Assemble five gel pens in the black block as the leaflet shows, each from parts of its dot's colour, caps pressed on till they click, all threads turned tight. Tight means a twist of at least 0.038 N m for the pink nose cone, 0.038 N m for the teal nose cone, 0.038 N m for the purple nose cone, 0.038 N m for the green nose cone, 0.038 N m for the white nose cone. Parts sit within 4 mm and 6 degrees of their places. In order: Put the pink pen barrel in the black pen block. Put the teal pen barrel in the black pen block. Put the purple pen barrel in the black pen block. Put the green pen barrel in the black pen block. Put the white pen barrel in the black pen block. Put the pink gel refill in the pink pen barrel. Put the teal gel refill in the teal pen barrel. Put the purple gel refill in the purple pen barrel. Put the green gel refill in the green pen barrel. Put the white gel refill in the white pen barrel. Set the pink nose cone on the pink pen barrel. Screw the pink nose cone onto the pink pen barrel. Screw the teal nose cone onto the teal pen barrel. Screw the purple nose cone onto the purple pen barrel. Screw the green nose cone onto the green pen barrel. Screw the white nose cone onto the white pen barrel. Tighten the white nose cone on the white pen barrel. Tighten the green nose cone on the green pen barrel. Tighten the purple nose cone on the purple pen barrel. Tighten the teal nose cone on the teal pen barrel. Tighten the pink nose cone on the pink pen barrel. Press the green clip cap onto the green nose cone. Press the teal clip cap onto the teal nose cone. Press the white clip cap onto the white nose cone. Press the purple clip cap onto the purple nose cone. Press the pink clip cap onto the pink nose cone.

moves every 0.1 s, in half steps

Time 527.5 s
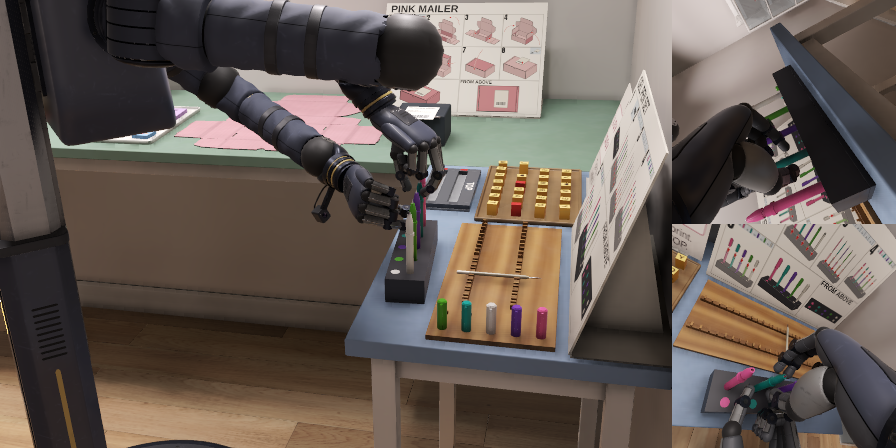C523 R530622572501600500584499446019t514529624i523564625m506564625r490540566l479539560e520555509 L526637573593526473528500596009t515470625i515436625m507457573r490460566l478461559e439599665

L488496502
hold
hold
L504500499
L508500497
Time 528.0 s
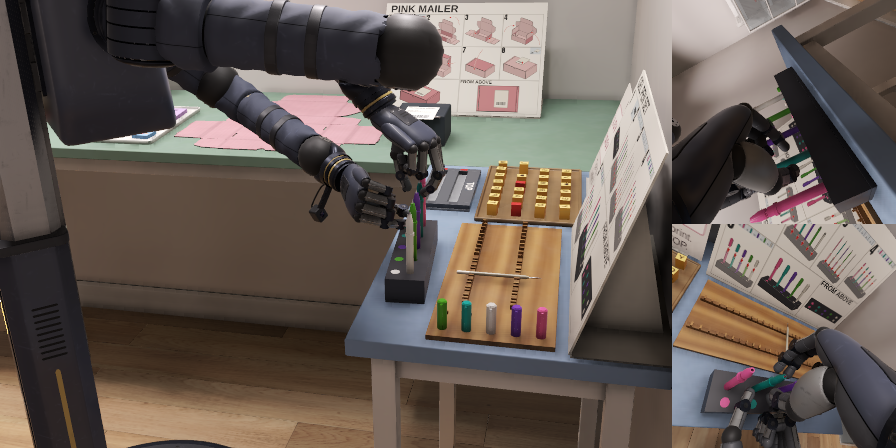C523 R530622572501600500584499446019t514529624i523564625m506564625r490540566l479539560e520555509 L526637573593526473528500596009t515470625i515436625m507456574r490460566l478461559e439599666

L509500497
L511502496
L512504498
L509502497500502500500
L508500497
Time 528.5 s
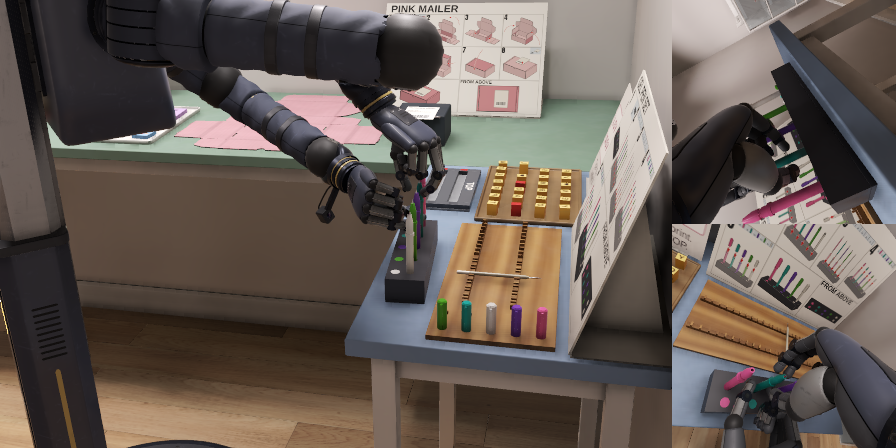C523 R530622572501600500584499446019t514529624i523564625m506564625r490540566l479539560e520555509 L529638572592526472529500596009t515470625i515436625m507456574r490460566l478461559e441599664

L504502499
hold
L500500500
Lt500495500i500503501
Lt500494500
Lt500494500i501505500
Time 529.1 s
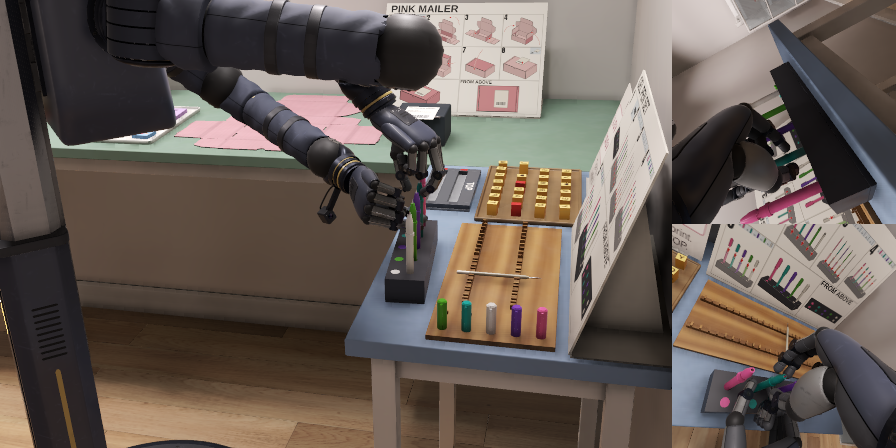C523 R530622572501600500584499446019t514529624i523564625m506564625r490540566l479539560e520555509 L529638572592526472529500596005t515467625i515438626m507456574r490460566l478461559e441599663

Lt500498499
Lt500493498i501509498
Lt501486495i502515495m500500497r500500497l500500498
Lt502478492i504522491l501500497
Lt502478491m500500497r500500497
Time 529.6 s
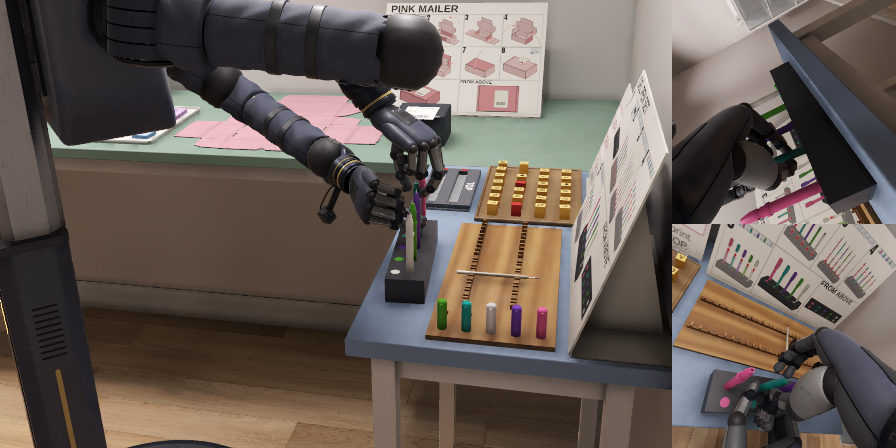C523 R530622572501600500584499446019t514529624i523564625m506564625r490540566l479539560e520555509 L529638572593526472529500596000t515462624i516444625m507456572r490460563l478461558e441599663

Li504520491m500500497r500500497l501499498
Lm500500497r500500497l501499498
L496500499m500500497l500500498
L494500500m500500497r500500497l500500498
Lt503481492m500500497l500500498
